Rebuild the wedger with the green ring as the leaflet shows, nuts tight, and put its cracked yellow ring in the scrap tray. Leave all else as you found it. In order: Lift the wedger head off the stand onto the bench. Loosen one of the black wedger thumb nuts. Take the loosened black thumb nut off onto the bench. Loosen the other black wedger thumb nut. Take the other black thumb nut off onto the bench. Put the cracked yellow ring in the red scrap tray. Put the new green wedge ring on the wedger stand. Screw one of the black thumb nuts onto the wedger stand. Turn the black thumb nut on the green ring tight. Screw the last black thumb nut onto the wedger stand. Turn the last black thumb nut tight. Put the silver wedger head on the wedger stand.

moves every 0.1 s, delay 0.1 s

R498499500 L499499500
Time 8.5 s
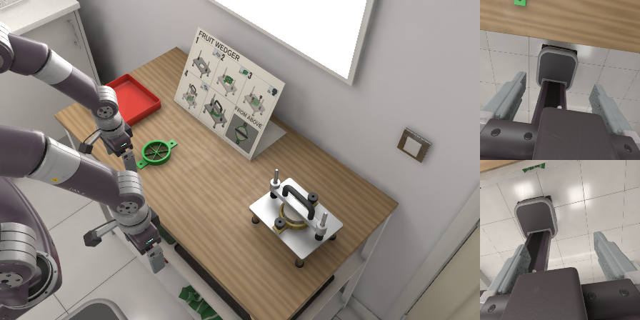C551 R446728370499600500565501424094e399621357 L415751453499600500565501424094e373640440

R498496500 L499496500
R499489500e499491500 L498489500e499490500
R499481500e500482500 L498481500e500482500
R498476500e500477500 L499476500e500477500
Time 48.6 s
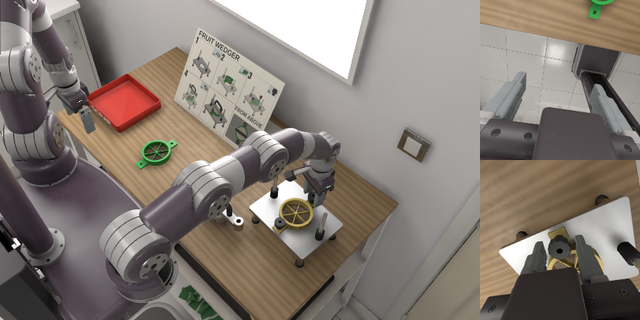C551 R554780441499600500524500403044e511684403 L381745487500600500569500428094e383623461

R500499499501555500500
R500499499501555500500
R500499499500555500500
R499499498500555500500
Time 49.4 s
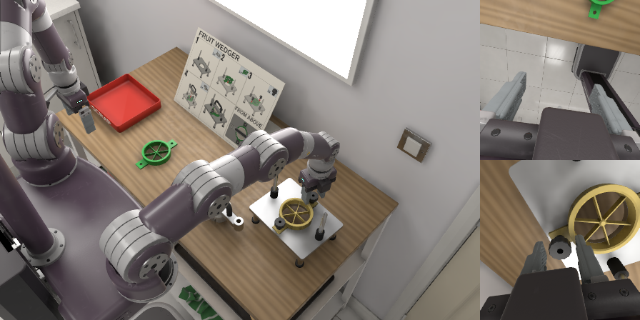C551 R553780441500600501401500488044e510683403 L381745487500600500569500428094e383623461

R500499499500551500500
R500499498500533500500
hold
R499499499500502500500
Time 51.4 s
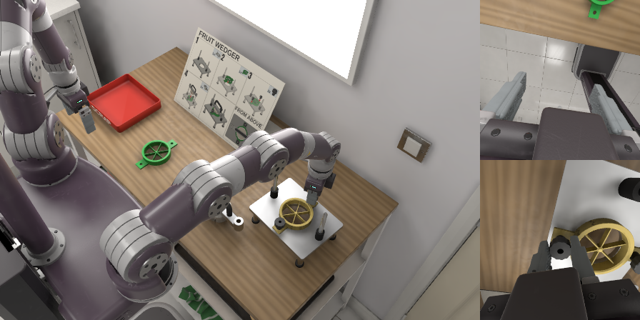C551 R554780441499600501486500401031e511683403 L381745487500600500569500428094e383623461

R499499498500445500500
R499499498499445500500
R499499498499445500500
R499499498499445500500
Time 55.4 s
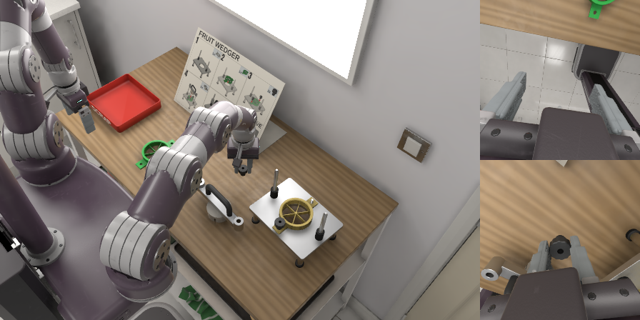C551 R500792473500600499599500483031e480690424 L381746487500600500569500428094e383623461

R494528500501521500500
R498521499501510500500
R500511499501504500500
R500503499
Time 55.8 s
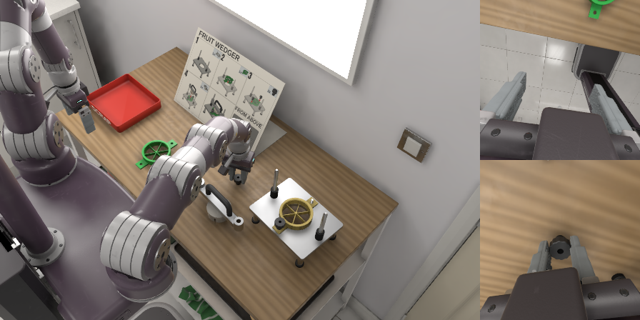C551 R498801474500600499593500463031e479700423 L381745487500600500569500428094e383623461

hold
hold
R500500498500500500518
hold
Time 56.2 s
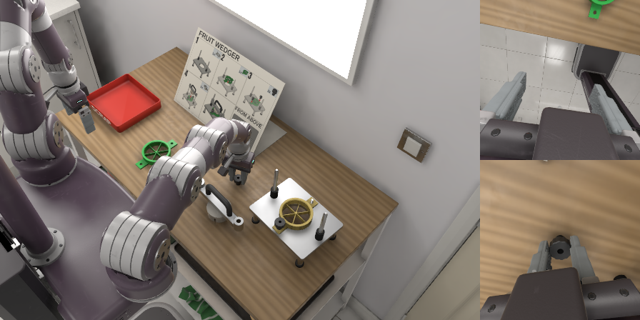C551 R498801474500600500593500463032e479700423 L381746487500600500569500428094e383623461

hold
hold
R500496498500501500500
R500485497500506500500
R501474494500514500500
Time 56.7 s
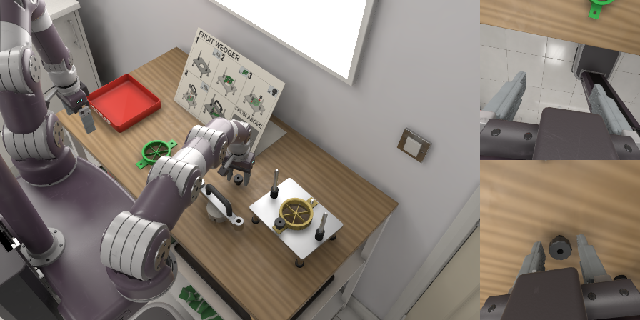C551 R498799473500600499592500460049e479697424 L381746487500600500569500428094e383623461

R502468488500525500500
R503468480500534500500
R504469473500539501500
R506471469500540501500
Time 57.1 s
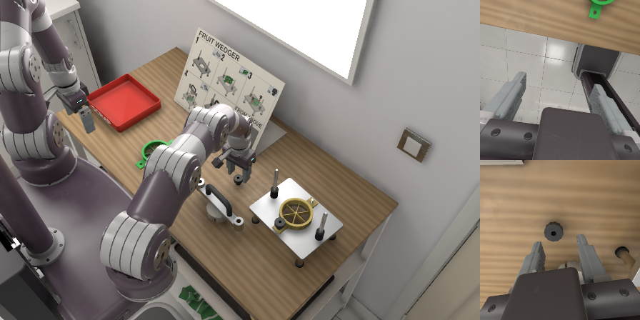C551 R499788468500600500571500430049e481678423 L381746487500600500569500428094e383623461

R506473467500540500500
R507475465500541500500
R508476464499541501500
R511478465499540501500
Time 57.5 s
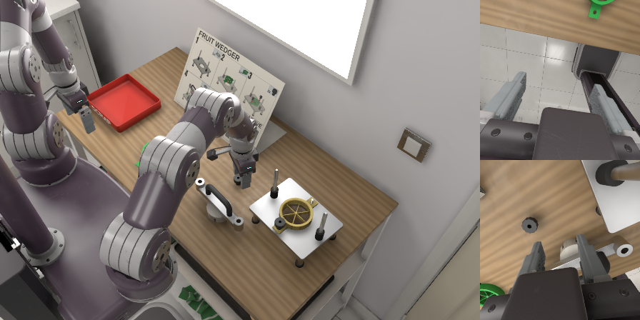C551 R502776453500600501513501401049e484662416 L381746487500600500569500428094e383623461

R514481466499540500500
R516484466500540500500
R520489467500540500500
R522494468499540501500
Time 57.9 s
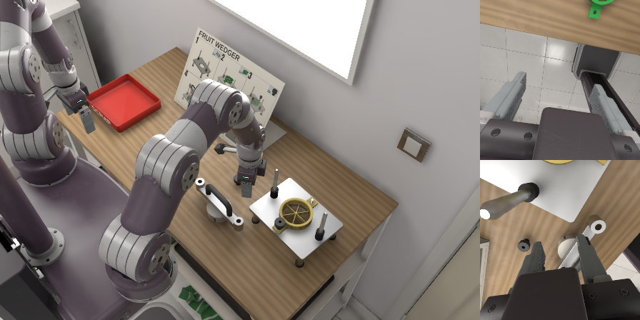C551 R509770440500600501457501410049e489653409 L381746487500600500569500428094e383623461

R524498469499540501500
R525501470500540500500
R526503472500540499500
R526505474500540499500
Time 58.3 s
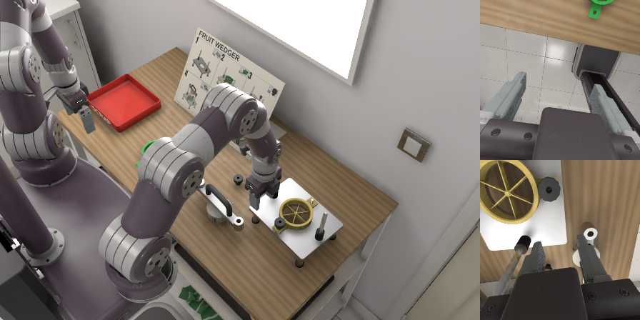C551 R517770429499600501419500442049e496652402 L381746487500600500569500428094e383623461

R524507475500539500500
R521508478500535500500
R513506487499522500500
hold
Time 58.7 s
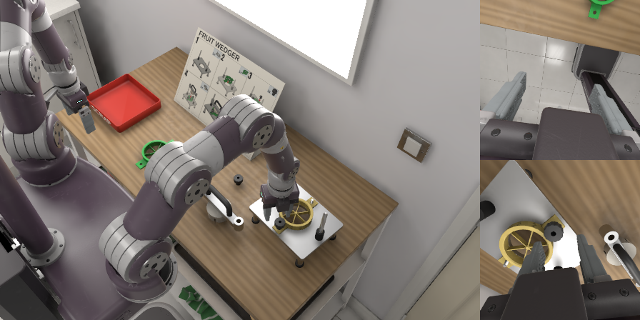C551 R527773420500600501400500491049e503654397 L381745487500600500569500428094e383623461

R500499499500501499500
hold
hold
R500508498
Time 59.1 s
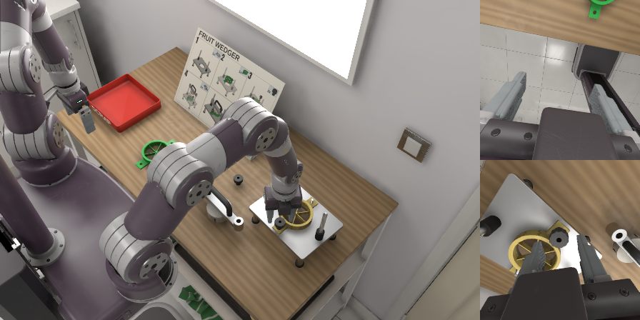C551 R527773420500600501400500494049e503654397 L381746487500600500569500428094e383623461

R501516498499500500500
R501518498
R501513499
R500507499
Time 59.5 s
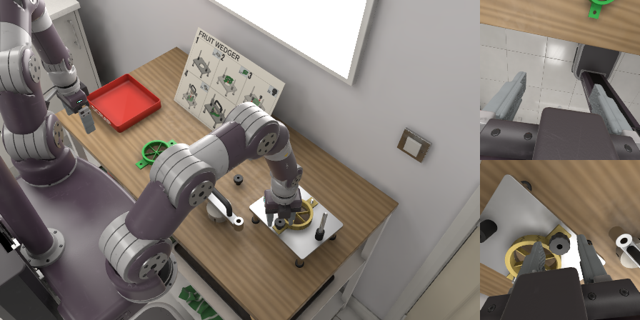C551 R527779419500600500400500494049e504660398 L381745487500600500569500428094e383623461

hold
hold
R499499499500500500460
R500499499500500500460
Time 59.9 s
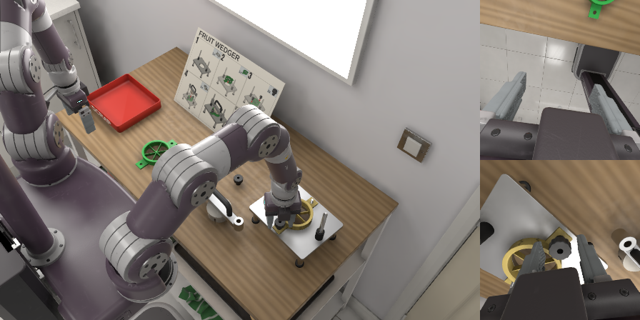C551 R527781419500600500400500494049e504661399 L381745487500600500569500428094e383623461

R500499499500500500460
R499499499500500500490
R499499499500500500490
R499499499500500500490
hold
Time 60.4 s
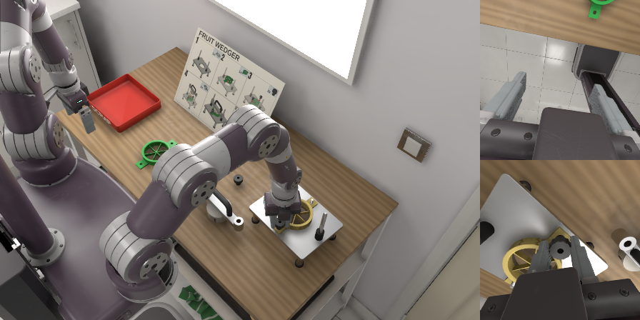C551 R528781419500600500400500494030e504661399 L381745487500600500569500428094e383623461

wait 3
R500499499500478500500
R500499499500456500500
R499499499500446500500
R499499499500445500500
